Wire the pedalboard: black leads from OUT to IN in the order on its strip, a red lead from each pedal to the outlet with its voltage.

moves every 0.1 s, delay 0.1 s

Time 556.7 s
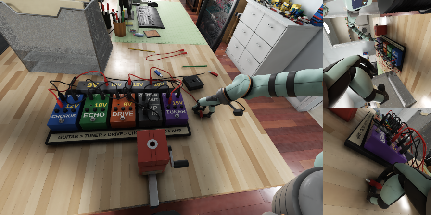C550 R550624340498600492405500530007t517525590i515552591m505537554e608534293 L360548271492564576401501489020t513483591i514438592m505463562e376528175 E476538

Rt498498500i499506500m500500505
R500498499i499503500m500499505
R501494499t499502500i500498500
R501489501t500506498i501493498m500500499
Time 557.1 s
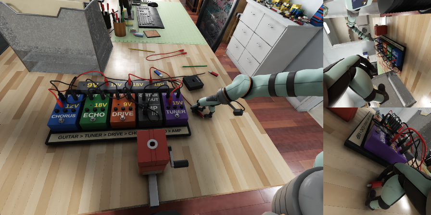C550 R550624339498600492405500530017t514519590i514561591m505537560e608534293 L360548271492564576401501489020t513483591i514438592m505463562e376528175 E476538

R501485503497500501500t501510497i502489496m500500497
R502483507492499502500t500500501i500501501m500500501
R503483513486498503500t500501501i500500501m500500501
R504485518482497504500t499496502i499504503m500500502
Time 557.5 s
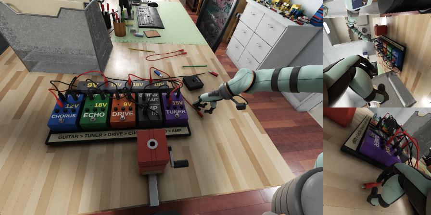C550 R551618341496599487404500529006t515526589i515553589m505536560e608533293 L360548271492564576401501489020t513483591i514438592m505463562e376528175 E476538

R504486520481496505500
R504486520480496506500
R504487519480497505500t500499500i500501500
R503488516483497504500
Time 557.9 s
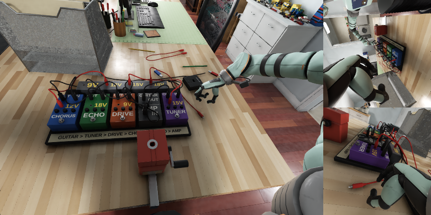C550 R553611350490589455403501523012t514522591i514557592m505536562e595539307 L360548271492564576401501489020t513483591i514438592m505463562e376528175 E476538

R503491511488498503500
R502494506493499502500
R501496501
R500498499499500500500
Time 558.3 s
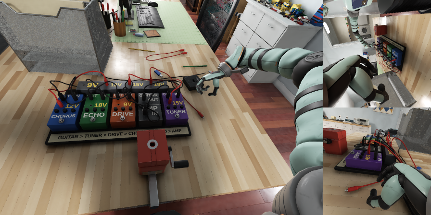C550 R553608354488580442402500520012t514522590i514557592m505536562e589544311 L360548271492564576401501489020t513483591i514438592m505463562e376528174 E476538

hold
hold
hold
R500500496500497500500
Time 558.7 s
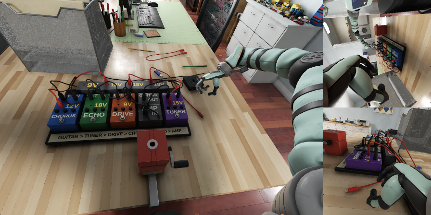C550 R553608354488580441402500520012t514522590i514557592m505536562e588544312 L360548271492564576401501489020t513483591i514438592m505463562e376528175 E476538

R498502493499494500500i500499500
R496506489498489500500
R495509485498485500500
R494510484498483500500
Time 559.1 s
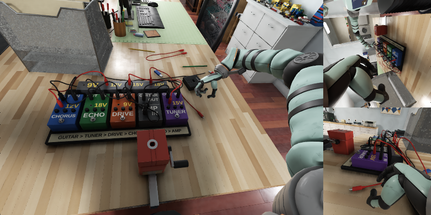C550 R552610351495578438400500508012t514522590i514557592m505536562e586546313 L360548271492564576401501489020t513483591i514438592m505463562e376528175 E476538

R493510483497483500500
R493511482497483500500
R494511482498483500500
R495511485498485499500
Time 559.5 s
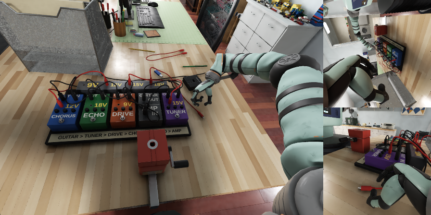C550 R550617343514576436402500478012t514522590i514556592m505536562e579549316 L360548271492564576401501489020t513483591i514438592m505463562e376528175 E476538

R497511488498489499500
R499512491499494500500e489507504
R501511494
R501508496
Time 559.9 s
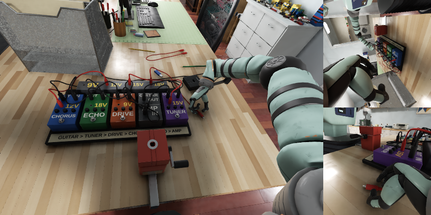C550 R549622339521574437405500468012t514522590i514556592m505536562e576551317 L360548271492564576401501489020t513483591i514438592m505463562e376528175 E476538

R501505497
hold
Rm500501501
R501501499t500503500i500498500
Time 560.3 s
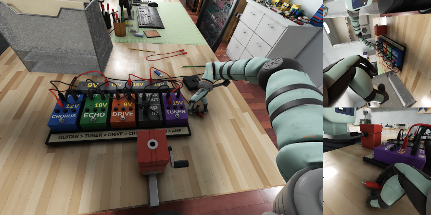C550 R549623339521575437405500468012t515522590i515556591m505536562e576552318 L360548271492564576401501489020t513483591i514438592m505463562e376528175 E476538

Rt500505500i500495500
hold
Ri501496500
Ri500496500
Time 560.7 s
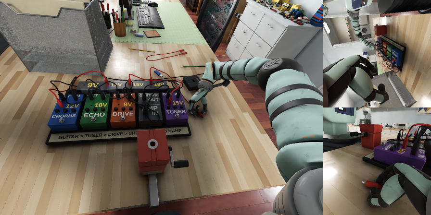C550 R549623339521575437405500468006t515526590i515552591m505537562e576552318 L360548271492564576401501489020t513483591i514438592m505463562e376528175 E476538

Rt499502500i500496500
Ri500496501
Rt499499500i500500501
Rt500503499i501497499m500500499
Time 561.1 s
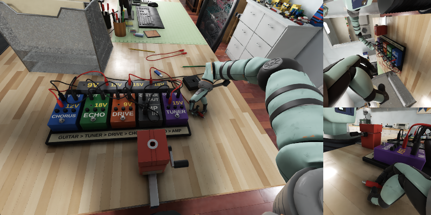C550 R549623339521575437405500468004t515527590i515549592m505537562e576552318 L360548271492564576401501489020t513483591i514438592m505463562e376528175 E476538

Rt500508496i501493496m500500497
Rt501511495i502490494
R501498498i502491495m500500497
R501495499m500500497
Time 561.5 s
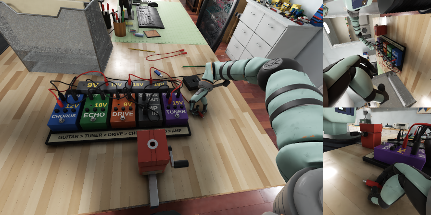C550 R549623339521575437405500468001t515528590i517547590m505537559e576552318 L360548271492564576401501489020t513483591i514438592m505463562e376528175 E476538

R502489500t500508497i500493497
R504484501t500505498i499496499m500500497
R507479504t500504498i499497499
R509476507m500500498
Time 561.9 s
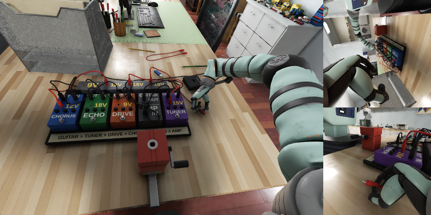C550 R550619340521575437405500468002t515528590i516547591m506537556e577550317 L360548271492564576401501489020t513483591i514438592m505463562e376528175 E476538

R511475509m500500498
R512474510
R512474510
R511476508t500505498i500495498m500501499
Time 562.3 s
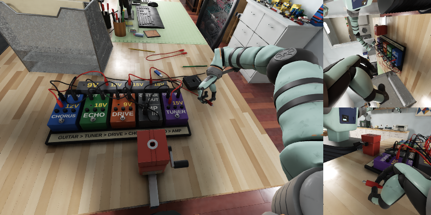C550 R555608344521575437405500468002t515528590i516548591m506537554e577546317 L360548271492564576401501489020t513483591i514438592m505463562e376528175 E476538

R508482505t501506497i501494497
R505489503t501504498i501496498
R503494501
Rt500504498
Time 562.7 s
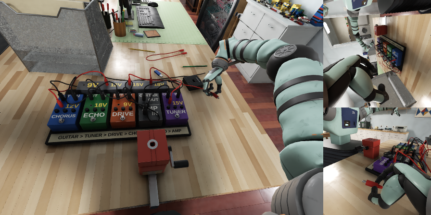C550 R558601347521575437405500468003t515527590i516547591m505538553e576544317 L360548271492564576401501489020t513483591i514438592m505463562e376528175 E476538

hold
hold
R501498499502500501500
R502496500505500502500
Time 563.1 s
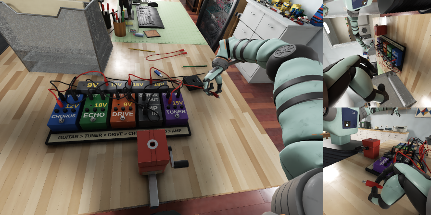C550 R558601347521575437405500468003t515527590i516547591m505538553e576544317 L360548271492564576401501489020t513483591i514438592m505463562e376528175 E476538

R504494501509500503500
R506491503513501504500
R507489505517501506500
R507487506521501508500
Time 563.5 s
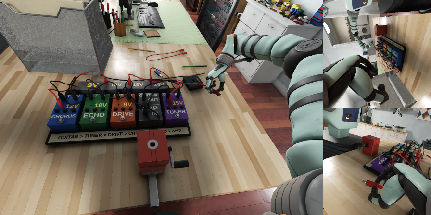C550 R560599350515587453405500469003t515527590i516547591m505538553e585537313 L360548271492564576401501489020t513483591i514438592m505463562e376528174 E476538

R508486507522501509500
R509486507523501509500t500506498i500495498
R509487507523501508500t500505498i500496498
R509487507523501508500t501506498i501495498
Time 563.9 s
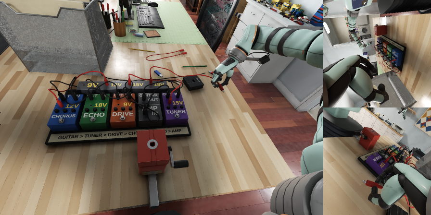C550 R563594354504598482405498470003t514528590i515547591m506538553e595532305 L360548271492564576401501489020t513483591i514438592m505463562e376528175 E476538

R509487507523501509500t501504498i501496498
R509487507523501509500
R509488508523501509500
R508488508523501509500t500505498
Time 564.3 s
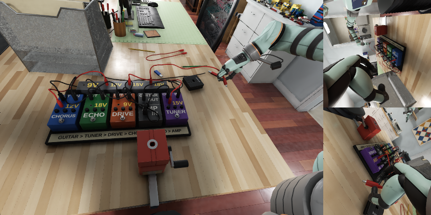C550 R566589359492598517405497470003t515527590i516548591m506538553e606530294 L360548271492564576401501489020t513483591i514438592m505463562e376528175 E476538

R507487510523501508500
R506486513524501508500t500506498i501495497
R503484516524501509500t500504499i500496498
R501482518523501509500t501505498i501495498
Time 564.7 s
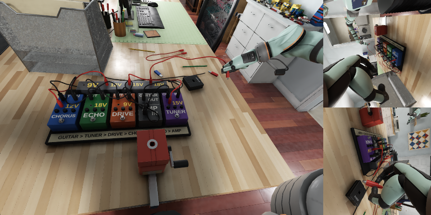C550 R568583366480584551405496470002t514528590i516547591m506538553e613529285 L360548271492564576401501489020t513483591i514438592m505463562e375528175 E476538

R500481520523501509500
R499481522523501509500t501506497i501495497
R499481522523501509500t501507497i501494497
R498480522523501508500t501509496i501493496
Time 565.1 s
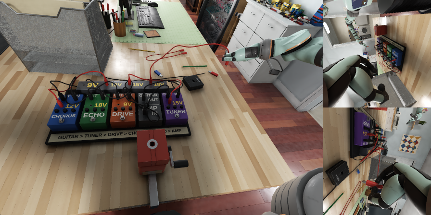C550 R568575376472559576405493470002t515527590i516547591m506538553e614529282 L360548271492564576401501489020t513483591i514438592m505463562e375528175 E476538

R495480521521502507500i501492496
R490479519519501507500t501510495i501491495
R483477516515501505500
R475476513510501504500t501511495i502490495
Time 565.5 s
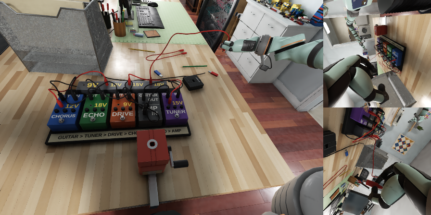C550 R564565386468530590405493469002t515528590i516547591m506538553e612530286 L360548271492564576401501489020t513483591i514438592m505463562e375528175 E476538

R468475510505500502500t501509496i502492496e490497512
R463474508502500501500t500506498i501495498e488494513
R462474506t500505498i500496498e487493513
R464475505
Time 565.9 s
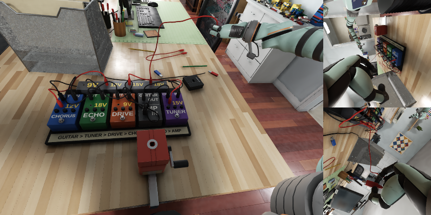C550 R550555391468523592405492469002t514528590i517547591m506538553e609529290 L360548271492564576401501489020t513483591i514438592m505463562e376528175 E476538

R469478504t501505498
R475482503501500500500
R483487502
R490492501
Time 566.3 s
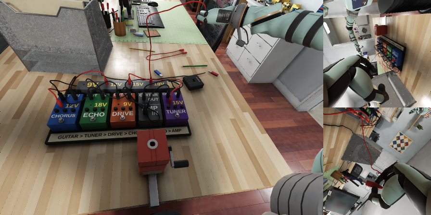C550 R537546393468523592405493469002t514528591i515547591m506538553e604526295 L360548271492564576401501489020t513483591i514438592m505463562e376528175 E476538

R496495499
hold
R501499499
hold
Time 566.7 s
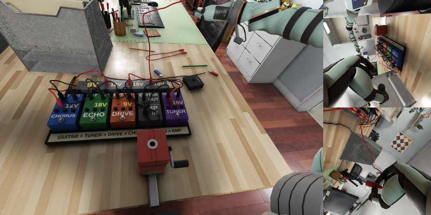C550 R535545393468523592405492469002t514528591i515547591m506538553e603525296 L360548271492564576401501489020t513483591i514438592m505463562e376528175 E476538

hold
hold
hold
R496498496
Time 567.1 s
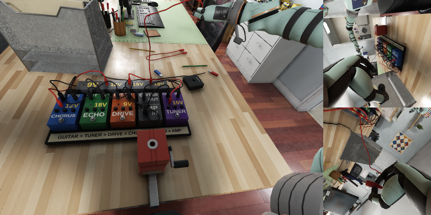C550 R535545394468523592405492469002t514528591i515547591m506538553e603525296 L360548271492564576401501489020t513483591i514438592m505463562e376528175 E476538

R490498493499500500500
R482499489498499500500
R473499484497499499500
R463499479497499499500
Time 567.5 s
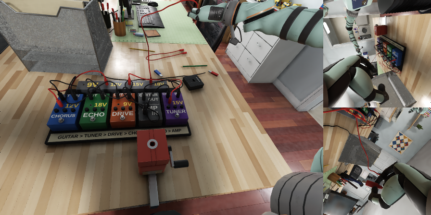C550 R529546390468525591405492469002t514528591i515547591m506538553e602525296 L360548271492564576401501489020t513483591i514438592m505463562e376528175 E476538

R456499475496498499500
R453500473495498499500
R452500473495499499500
R451499472496499499500
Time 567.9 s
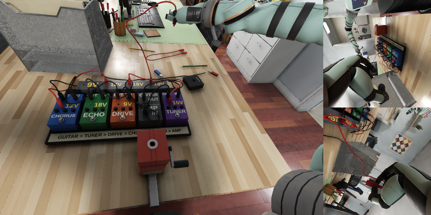C550 R509546380467531589406492468002t514528591i515547591m506538553e598521298 L360548271492564576401501489020t513483591i514438592m505463562e376528175 E476538

R451499472496498499500
R452500473495498499500
R453501473495498499500
R455504472496498499500
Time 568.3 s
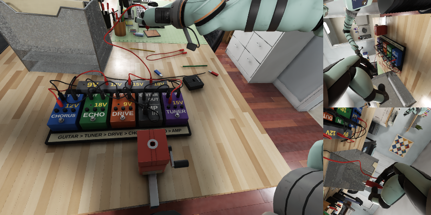C550 R487547368465538586406491466002t514528591i515547591m506538553e587514303 L360548271492564576401501489020t513483591i514438592m505463562e376528175 E476538

R459508472496498499500
R463513472496499499500
R466517472496499499500
R470520473496498499500
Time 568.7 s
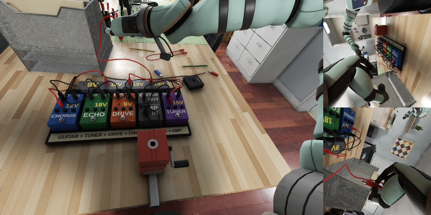C550 R467554354465545582407491465002t514528591i515547591m506538553e571511309 L361548271492564576401501489020t513483591i514438592m505463562e376528175 E476538

R472522473496498500500
R472523472497499500500
R472523473497499499500
R473523474497498499500
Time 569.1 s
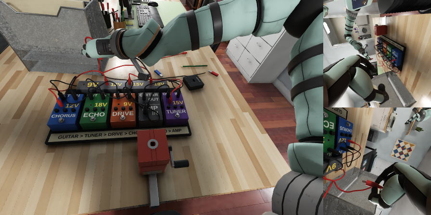C550 R453565343464550579407490464002t514528591i515547591m506538553e559517314 L361548271492564576401501489020t513483591i514438592m505463562e376528175 E476538

R475523476497498500500
R481525480497499500500
R486525485
R491526490499499500500
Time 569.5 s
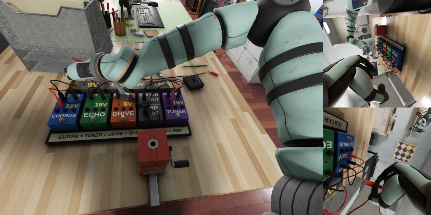C550 R444576334463553576408489463002t514528591i515547591m506538553e549525318 L361548271492564576401501489020t513483591i514438592m505463562e376528175 E476538

R496525494
R500522497500500500500
R501517499
R501511500
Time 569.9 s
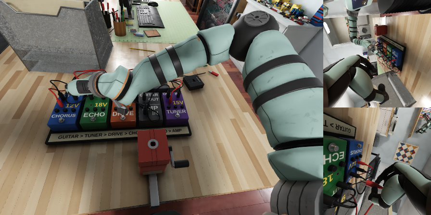C550 R442586333463553576408489463002t514528591i515547591m506538553e546532320 L361548271492564576401501489020t513483591i514438592m505463562e376528175 E476538

R502506499
R502502499
hold
hold
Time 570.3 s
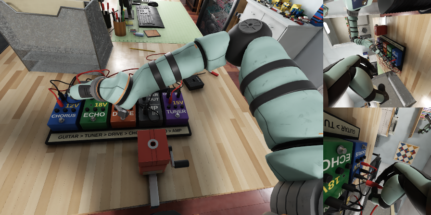C550 R442589333463553576408489463002t514528591i515547591m506538553e546536320 L361548271492564576401501489020t513483591i514438592m505463562e376528175 E476538

hold
hold
R502498500
hold
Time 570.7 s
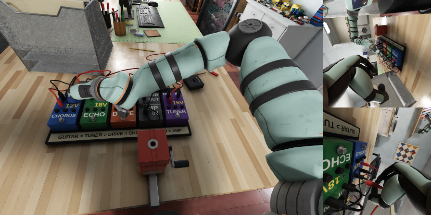C550 R442589333463553576408489463002t514528591i515547591m506538553e546536320 L361548271492564576401501489020t513483591i514438592m505463562e376528175 E476538

hold
hold
R501499500
hold
hold
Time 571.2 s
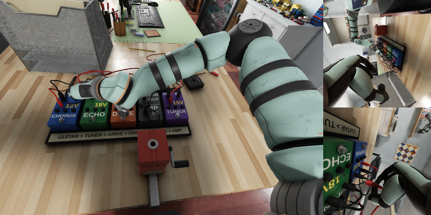C550 R442589333463553576408489463002t514528591i515547591m506538553e546536320 L361548271492564576401501489020t513483591i514438592m505463562e376528175 E476538

hold
R502502500
R502507500
R501512500499500501500e497511501
R501516501499500502500
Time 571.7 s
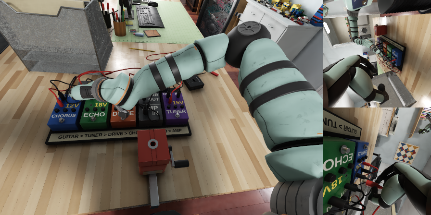C550 R443592333463554576408489463002t514528591i515547591m506538553e546539321 L361548271492564576401501489020t513483591i514438592m505463562e376528175 E476538

R501515501
R501512500
R501506499
R501503499
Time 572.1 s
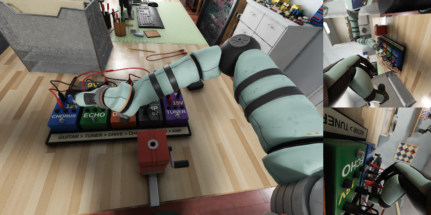C550 R442599334462554575408487463002t514528591i515547591m506538553e546545321 L361548271492564576401501489020t513483591i514438592m505463562e376528175 E476538

hold
hold
R501498500
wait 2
R501500500
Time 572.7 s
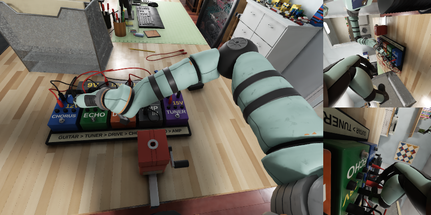C550 R442599334462554576408487463002t514528591i515547591m506538553e546545322 L361548271492564576401501489020t513483591i514438592m505463562e376528175 E476538

R501501500
R501502499
R502502499
R502502499
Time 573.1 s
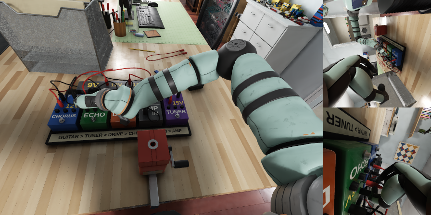C550 R442601334462553576408487463002t514528591i515547591m506538553e546547322 L361548271492564576401501489020t513483591i514438592m505463562e376528175 E476538

R501503499
hold
Rt501506498i501494497
Rt501507497i501493496
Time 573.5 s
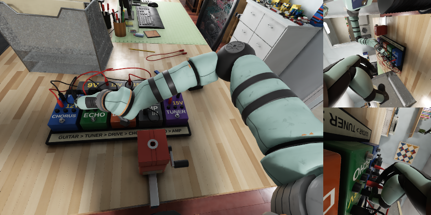C550 R442601334462553576408487463002t514528590i515547591m506538553e545547322 L360548271492564576401501489020t513483591i514438592m505463562e376528175 E476538

Rt502508497i502492496
Rt502510496i502490495
R501500500t502511495i502490494
R500501501i501490494
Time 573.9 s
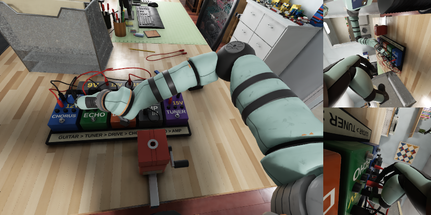C550 R442601334462554576408487463001t514528590i517547591m506538553e545547322 L361548271492564576401501489020t513483591i514438592m505463562e376528175 E476538

hold
hold
R502501499
R503501498
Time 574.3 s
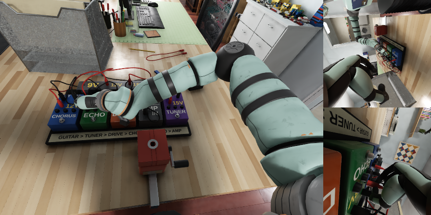C550 R442602334462554576408487463001t513528590i516547591m506538553e545548322 L361548271492564576401501489020t513483591i514438592m505463562e376528175 E476538

hold
hold
hold
R502502500t504517491i503485490
R502503500t506525483i505479482m500500501
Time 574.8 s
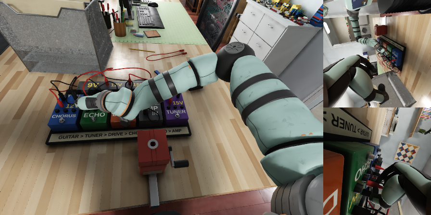C550 R442602334462554576408487463001t513528590i516547591m506538553e546548322 L361548271492564576401501489020t513483591i514438592m505463562e376528175 E476538

R503504500i505478482
R504506499t506525483m500499500
R504506499m500500499
R504507499i506477481
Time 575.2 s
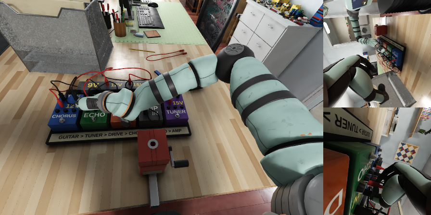C550 R443603334462553576408487463000t512530590i516547591m506538554e546549322 L361548271492564576401501489020t513483591i514438592m505463562e376528175 E476538

R504506500
R505505500
R504506500
hold
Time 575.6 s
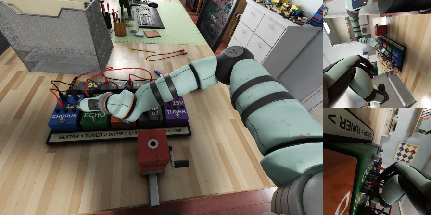C550 R443604334462553576408487463000t512531590i515548591m506538553e547551322 L361548271492564576401501489020t513483591i514438592m505463562e376528175 E476538

hold
hold
R501503500
R499501500
R499499500
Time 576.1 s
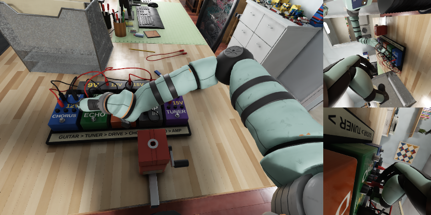C550 R443604334462553576408487463000t512531590i515547591m506538553e546550322 L361548271492564576401501489020t513483591i514438592m505463562e376528175 E476538

R499497500
R500496500
R500496500t506524482i506477482
hold
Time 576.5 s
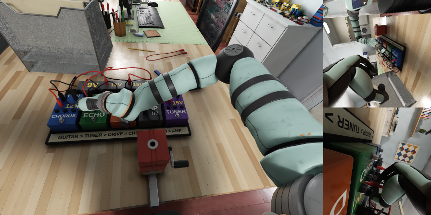C550 R442603334462554575408487463000t513530590i516547591m506538553e546549322 L360548271492564576401501489020t513483591i514438592m505463562e376528175 E476538

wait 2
Rt504520487i504482487
Rt501507496i501493496
Rt500499500i500500501
Rt500499500i500501500
Rt500499500i500502500
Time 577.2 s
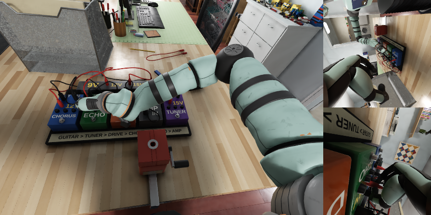C550 R442603334462553576408487463003t513527591i515548592m506538553e546549322 L361548271492564576401501489020t513483591i514438592m505463562e376528175 E476538

Rt500499499i500502499
Rt500496499i499506499m500500501
Rt501494500i499509499m500499505
Ri499506500
Rt501499500m500500505
